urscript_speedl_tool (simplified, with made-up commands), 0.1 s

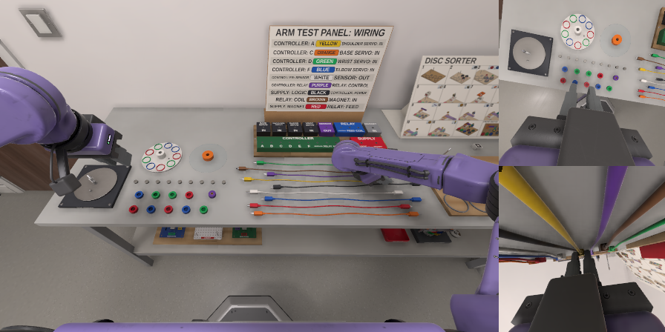R 461 572 398, 83 56 -1, 2 0 100, 11. L -291 348 296, 0 93 37, 100 0 0, 21. Head 0 52. Camera 593, 0 78 62, 100 0 0

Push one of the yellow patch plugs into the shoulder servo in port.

right: speedl(in_tool([-0.121, 0.009, -0.089, 0.03, 0.08, 0.11]), a=5)
right: rq_move(255)
left: speedl(in_tool([0.000, 0.000, 0.000, 0.00, 0.00, 0.00]), a=5)
left: rq_move(198)
set_head([0.00, 0.00])
